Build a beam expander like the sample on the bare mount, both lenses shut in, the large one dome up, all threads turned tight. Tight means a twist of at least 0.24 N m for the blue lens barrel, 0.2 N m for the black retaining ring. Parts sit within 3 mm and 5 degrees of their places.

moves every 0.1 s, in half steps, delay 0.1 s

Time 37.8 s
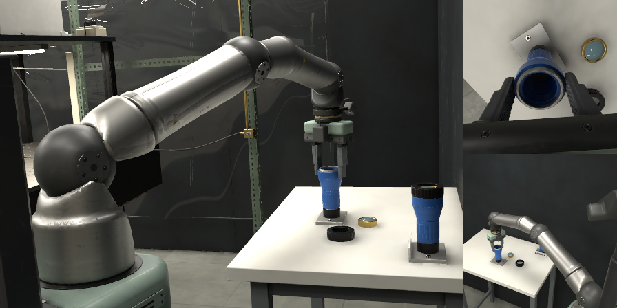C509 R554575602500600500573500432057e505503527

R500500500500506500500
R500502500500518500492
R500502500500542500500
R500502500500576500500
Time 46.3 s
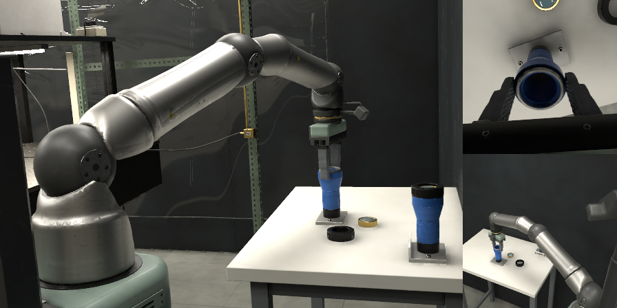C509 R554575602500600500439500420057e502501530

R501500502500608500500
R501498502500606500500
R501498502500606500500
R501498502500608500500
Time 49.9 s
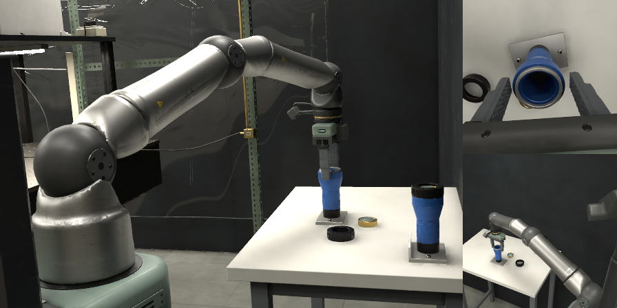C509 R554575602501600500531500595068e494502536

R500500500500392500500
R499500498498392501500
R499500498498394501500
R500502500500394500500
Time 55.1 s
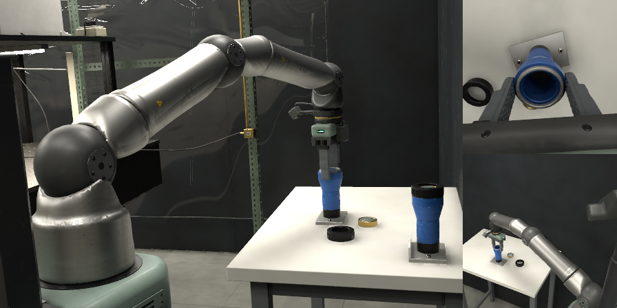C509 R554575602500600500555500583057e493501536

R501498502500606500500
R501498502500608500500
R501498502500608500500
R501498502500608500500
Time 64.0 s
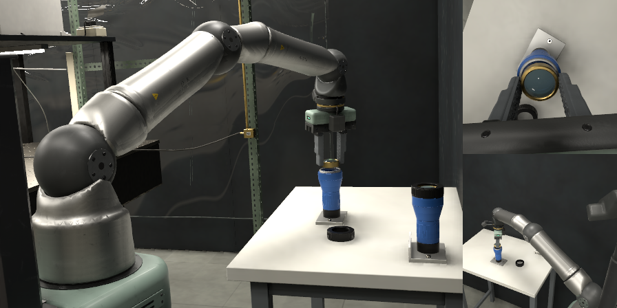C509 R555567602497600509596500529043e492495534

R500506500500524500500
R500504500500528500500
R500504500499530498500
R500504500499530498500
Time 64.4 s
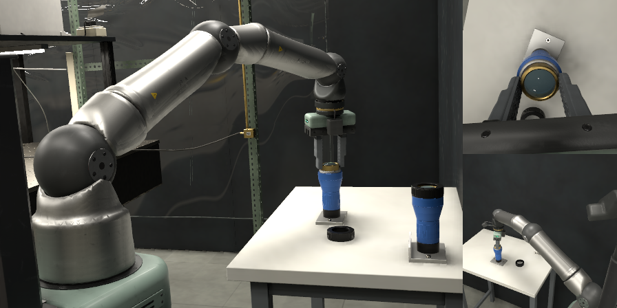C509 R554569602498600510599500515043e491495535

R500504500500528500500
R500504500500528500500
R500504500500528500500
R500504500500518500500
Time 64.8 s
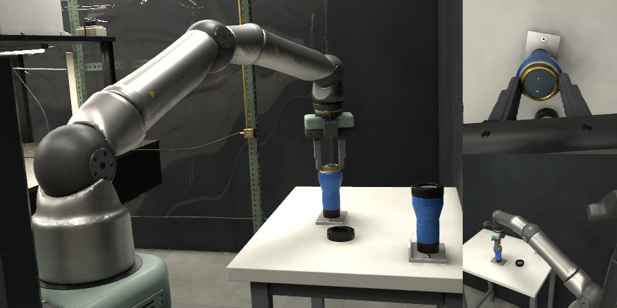C509 R554570602501600509600500492043e489494536

hold
hold
R500504500500500500519
hold
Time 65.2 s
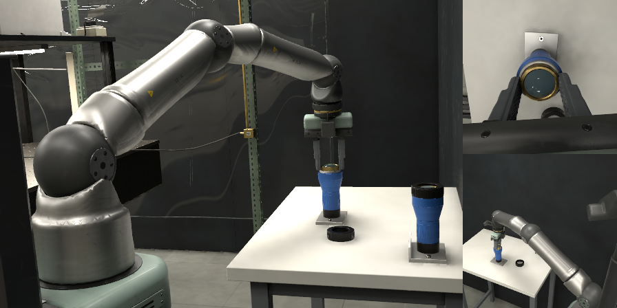C509 R554570602502600509599500484043e488494536

hold
hold
R500496500500496500500
R501480497500486500500
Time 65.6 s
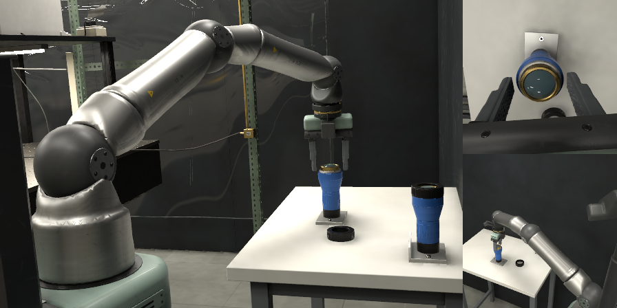C509 R554571602501600509599500485062e488494536

R500466488500472500508
R499484471497446499500
R497514453496422500507
R499530447496410500500
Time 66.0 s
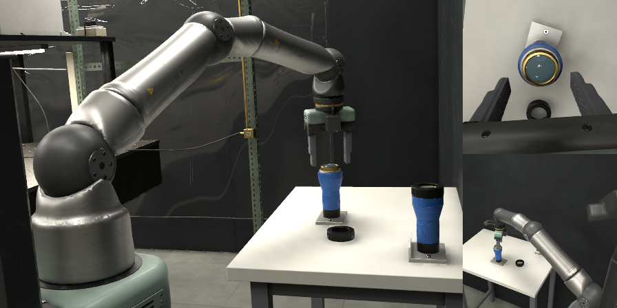C509 R554567597499600508599500516077e489490534

R499532444497408499507
R496532444496408498500
R496532444496408498507
R499530444498408497500
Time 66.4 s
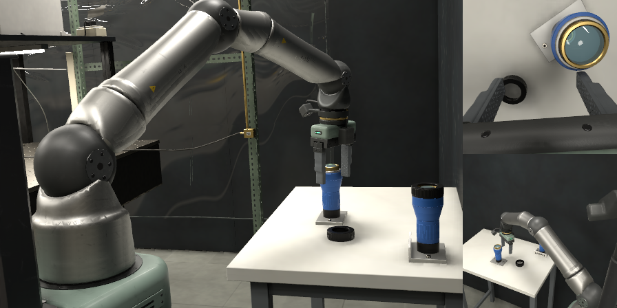C509 R554574585496600503565500576091e492485528

R499532444498408497507
R499532444498408497500
R500534446498408497507
R501536448501410497500
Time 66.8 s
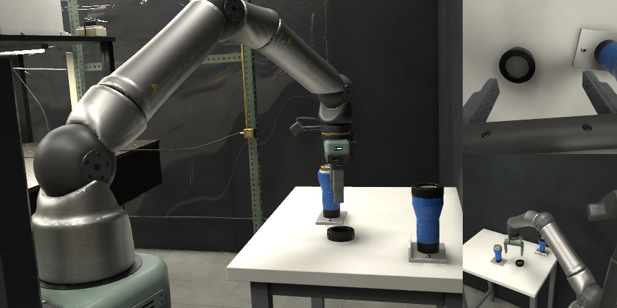C509 R553581574498600500509500600098e495480521

R498538454501416497500
R500540472501438497500
R499540491502462499500
R500528500500482500500
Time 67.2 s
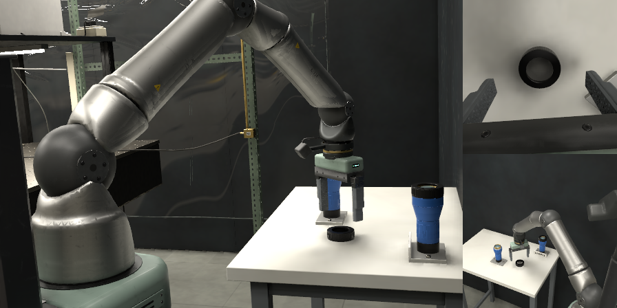C509 R553590565500600500448500586105e499478515

hold
R500500500
R502500499500500500500
hold
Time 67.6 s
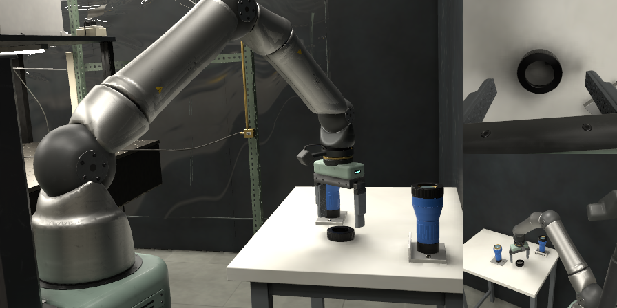C509 R553593565500600500444500583105e500480515

R500502500
R500518500
R500534500
R500538500
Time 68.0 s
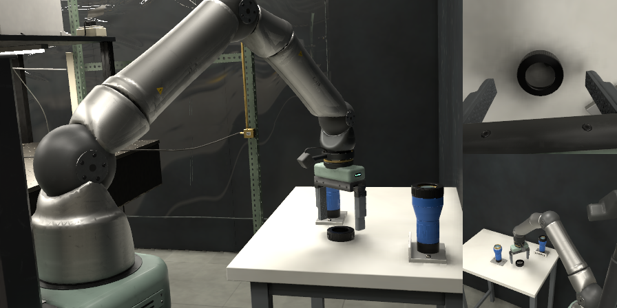C509 R554595565500600500444500583105e501481516

R500530500
R500518500
hold
hold
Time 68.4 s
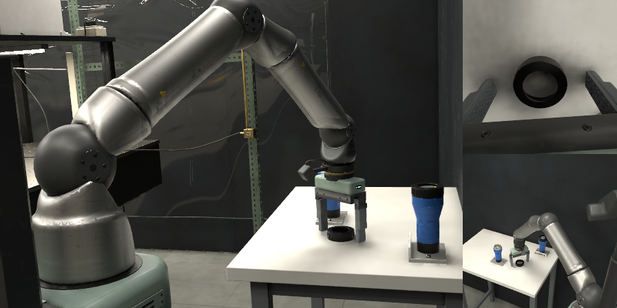C509 R554601565500600500444500583105e502484517

hold
R500500500500500500460
R500500500500500500460
R500500500500500500460
R500500500500500500460
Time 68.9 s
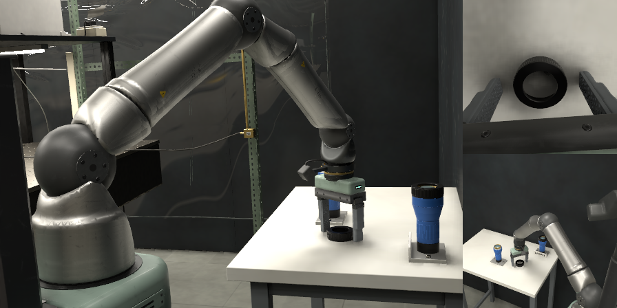C509 R554601565500600500444500583075e502484517

R500500500500500500460
R500500500500500500490
R500490500500488500490
R500472500500468500490
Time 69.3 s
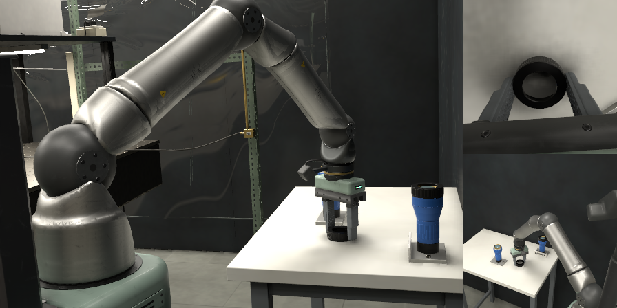C509 R554601565500600500444500583058e502484517

R500450500500444500500
R500432500500422500500
R500424500500412500500
R498424501500408500500
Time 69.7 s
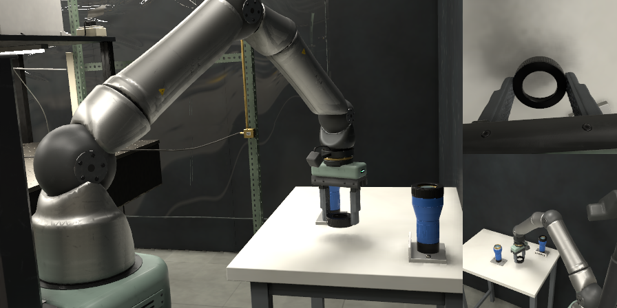C509 R554591565500600500416500554058e502479512

R500428507500406500500
R500436512498408501500
R501446518498408501500
R502454527500408500500
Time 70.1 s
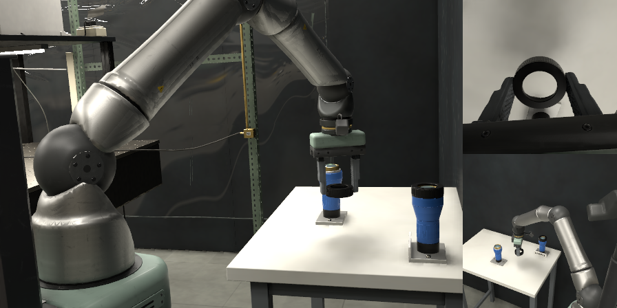C509 R553575566500600500401500486058e502474504

R500462535500406500500
R501472541500406500500
R501480548500408500500
R501486553500408500500
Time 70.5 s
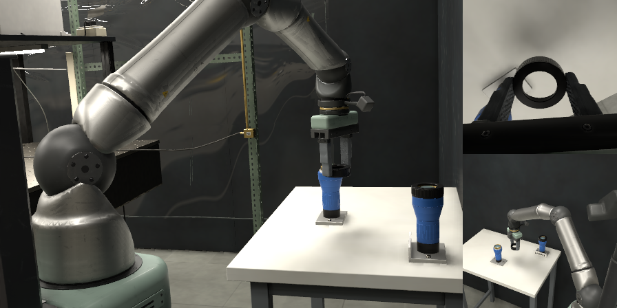C509 R554566573500600500434500425058e505476504

R499490557500406500500
R500492558500406500500
R502492557500408500500
R502492557503408501500
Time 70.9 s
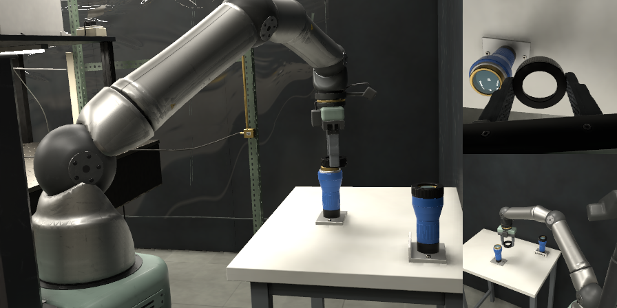C509 R554564585500600499500499400058e508485510

R502492557503408501500
R502492555500410500500
R501502544499428498500
R500518528500456500500
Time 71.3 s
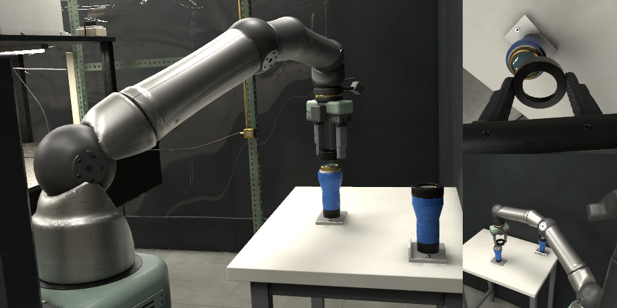C509 R554562598499600500564500423058e509497520

R501520513502478499500
R500512504
hold
hold
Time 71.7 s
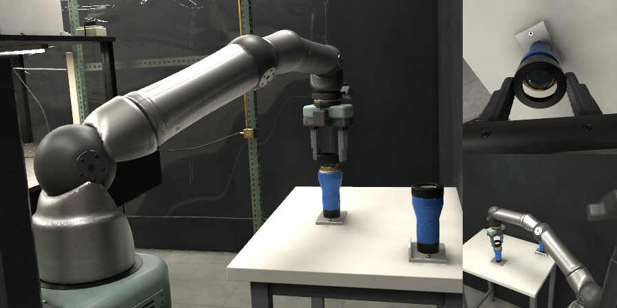C509 R554565602500600500579500439058e508502524

hold
R500510500
R500518500
R500520500
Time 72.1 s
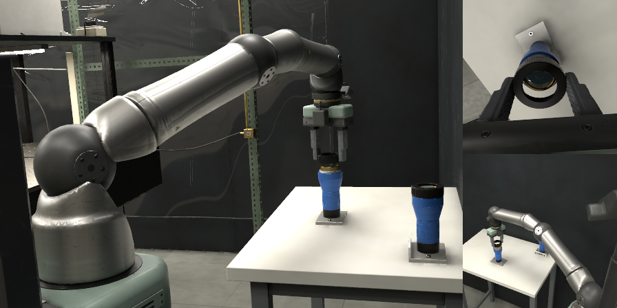C509 R554566602500600500579500439058e508502524

R500516500500502500500
R500510500500516500500
R500506500500532500500
R498502501500538500500
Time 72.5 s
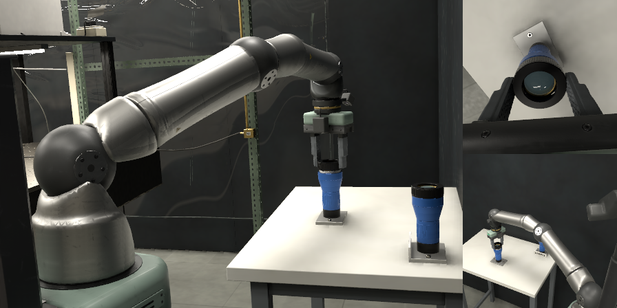C509 R554569602500600500576500435058e508504524

R500502500500538500500
R500504500500540500500
R500502500500536500500
R500504500500522500500
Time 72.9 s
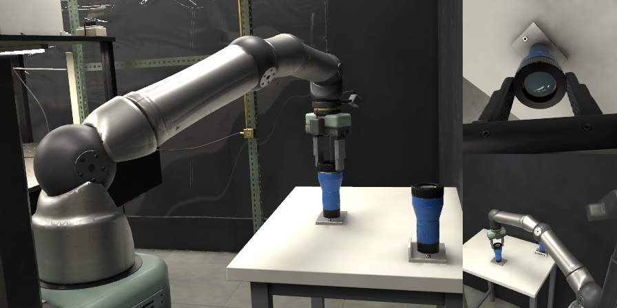C509 R554570602500600500553500415058e508503524

R500504500500508500500
hold
hold
R500504500500544500500
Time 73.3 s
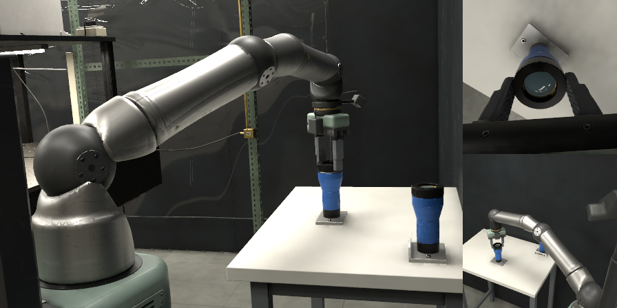C509 R554570602500600500544500410058e508503525

R500504500500590500500
R500504500500606500500
R500504500500606500500e497500502
R500502500500608500500
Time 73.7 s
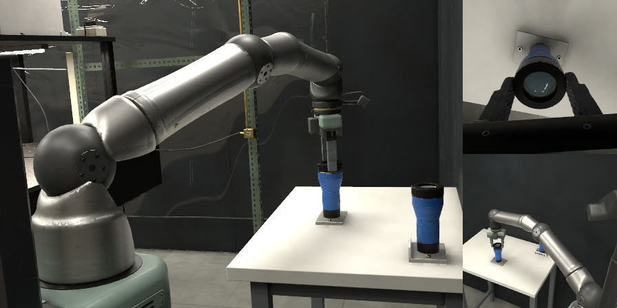C509 R554570602500600500492500400058e506502525

R500502500500608500500
R500502500500606500500
R500502500500606500500
R500502500500608500500
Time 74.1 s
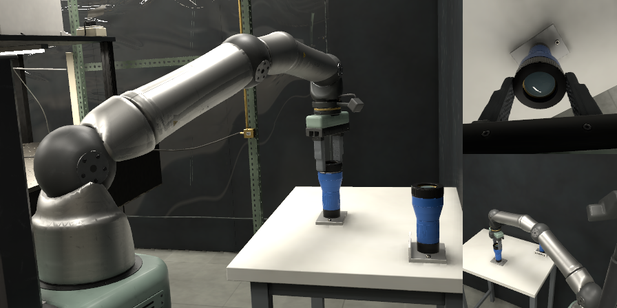C509 R554570602500600500422500437058e505502527

R500502500500608500500
R499502498500606500500
R499502498500606500500
R499502498500608500500
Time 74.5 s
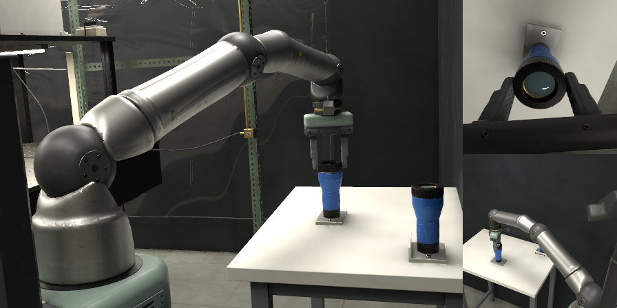C509 R554570602500600500401500513058e503501528

R499502498500608500500
R499502498500606500500
R499502498500606500500
R499502498500608500500
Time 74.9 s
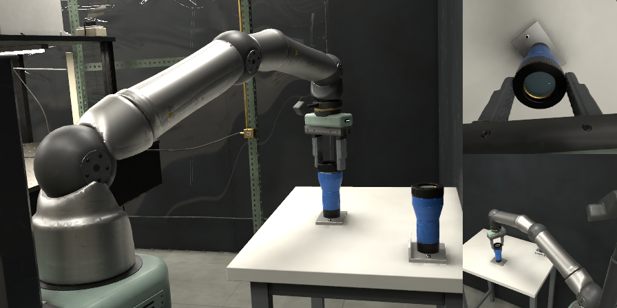C509 R554570602500600500434500575058e501500530

R497502499500608500500
R497502499500606500500e496498505
R498502501500606500500
R498502501500606500500
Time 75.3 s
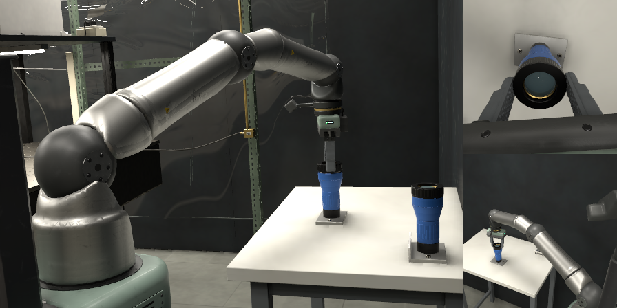C509 R554570602500600500509500600058e499500531

R498502501500606500500
R498502501500608500500
R498502501500608500500
R498502501500606500500
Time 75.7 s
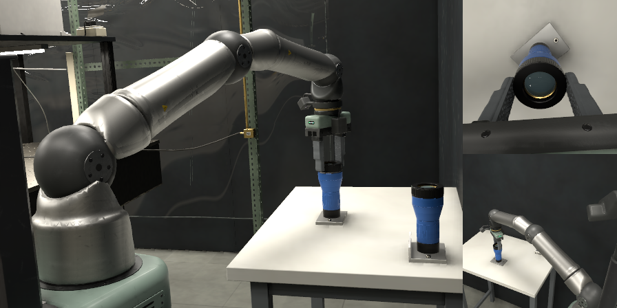C509 R554570602500600500585500553058e497500533

R498502501500606500500
R498502501500606500500
R500502500500600500510
R500502500500562500500
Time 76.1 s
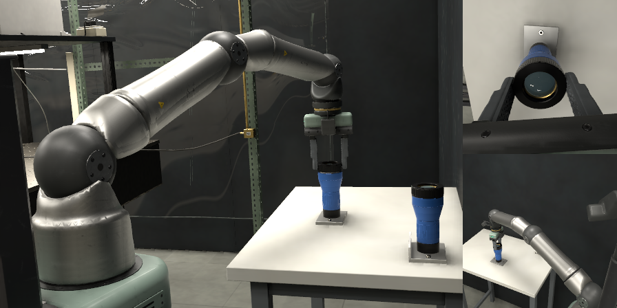C509 R554570602500600500597500475058e495500535

R500500500500522500500
hold
R500500500500492500500
R500500500500452500500
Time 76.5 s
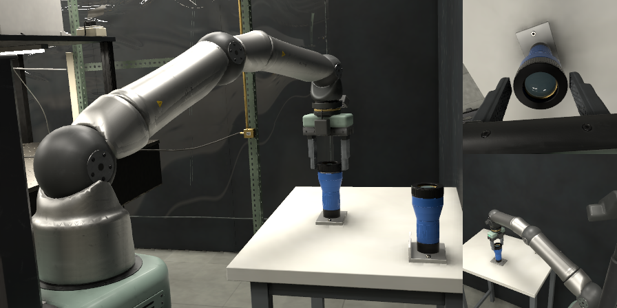C509 R554570602500600500586500449068e494500535

R502500499500412500500
R501498502500396500500
R501500502500394500500
R500500500500392500500
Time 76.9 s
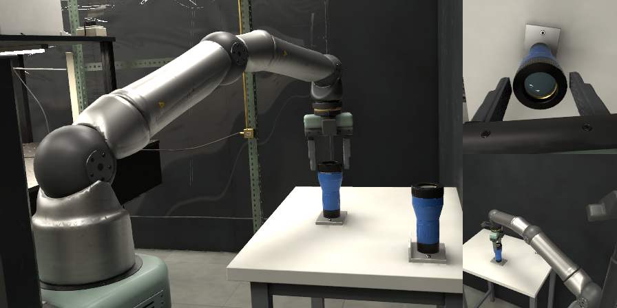C509 R554570602500600500600500492068e495500534

R499500498500392500500
R500500500500392500500
R502500499500392500500
R502500499500394500500
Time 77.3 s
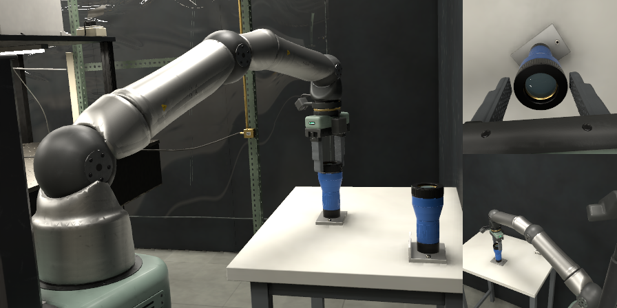C509 R554570602500600500567500574068e497500533

R498500501500394500500e516500488
R500500500500392500500
R502500499500392500500
R500500500500392500500
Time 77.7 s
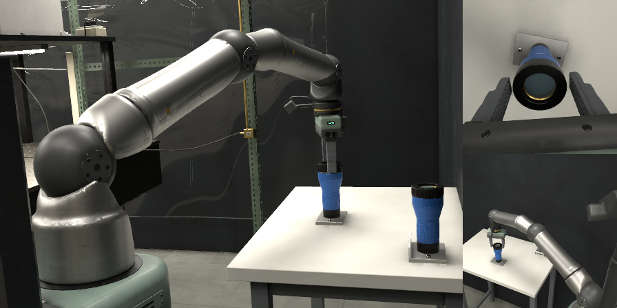C509 R554570602500600500492500600068e500499530

R498500501498392501500
R500500500500394500500
R500500500500394500500
R500500500500392500500
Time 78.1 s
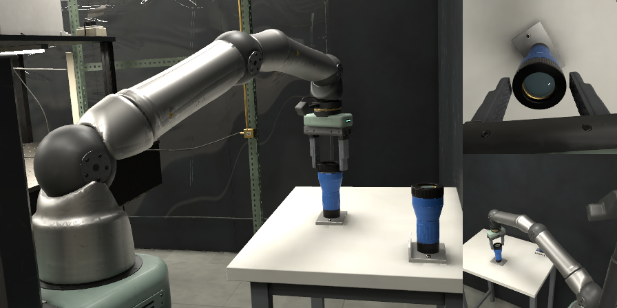C509 R554570602500600500421500562068e502500529

R500502500500392500500
R500500500500392500500
R500500500500394500500
R500502500500394500500
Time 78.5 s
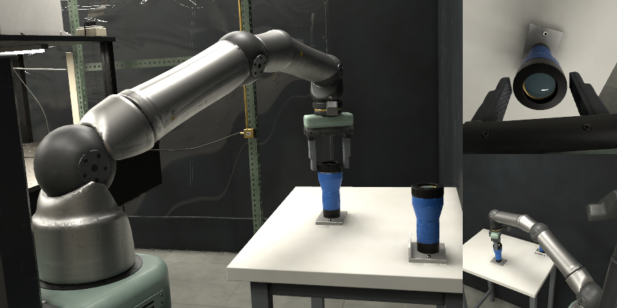C509 R554570602500600500401500485068e504501527

R500500500500392500500
R500498500500392500500
R500500500500392500500
R500500500500392500500
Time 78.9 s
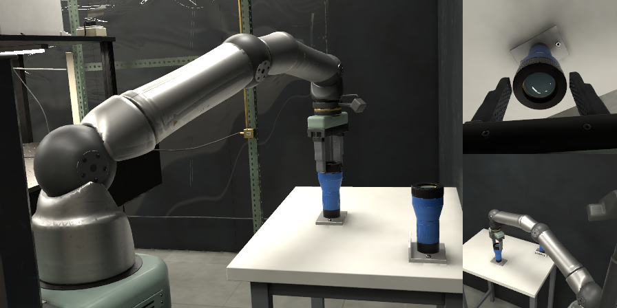C509 R554570602500600500444500417068e505502526

R500500500500394500500
R500502500500394500500
R500502500500392500500
R500500500502392499500e514504489
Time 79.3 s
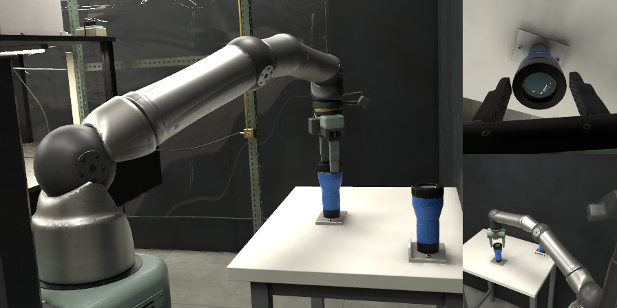C509 R554570602500600500522500402068e507503525

R500498500502400499500
R500500500500438500500
hold
R500500500500498500500
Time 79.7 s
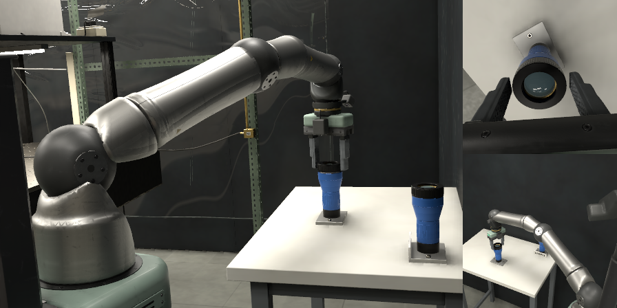C509 R554570602500600500578500438068e509504524

hold
R500500500500500500483
hold
R500500500
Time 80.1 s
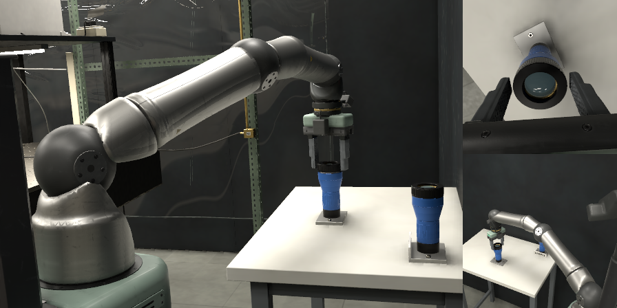C509 R554570602500600500579500439058e509504524

hold
R500500500500508500500
R500500500500546500490
R500500500500586500500
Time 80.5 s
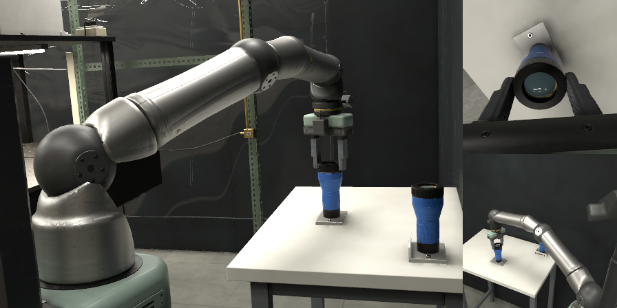C509 R554570602500600500575500433058e509504524

R500500500500604500500
R500500500500608500500
R500500500500608500500
R500500500500608500500
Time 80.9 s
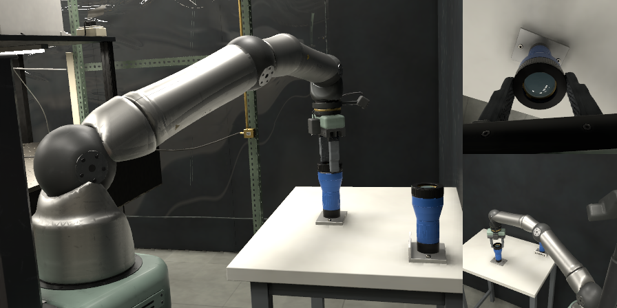C509 R554570602500600500506500400058e507503525

R500500500500608500500
R500500500500608500500
R500500500500606500500
R500500500500606500500
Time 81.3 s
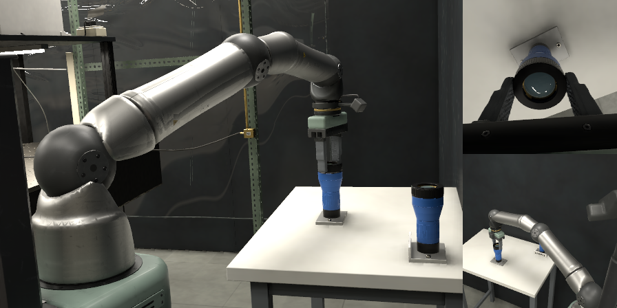C509 R554570602500600500431500428058e505502526

R500500500500608500500e497498502
R500500500500608500500
R500500500500608500500
R500500500500608500500
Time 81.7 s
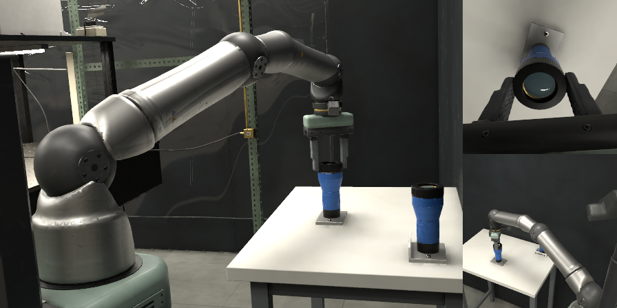C509 R554570602500600500400500501058e504501527

R500500500500608500500
R500500500500608500500
R500500500500608500500
R500500500500608500500
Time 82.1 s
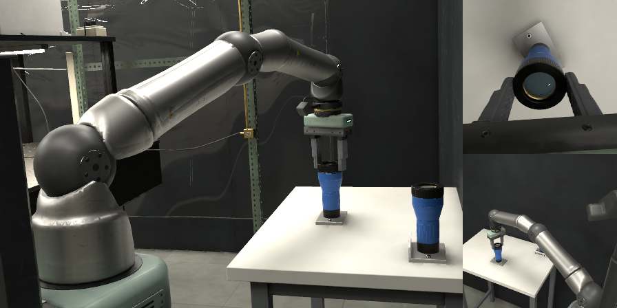C509 R554570602500600500433500574058e502500529

R500500500500608500500
R500500500500606500500
R500500500500606500500
R500500500500608500500
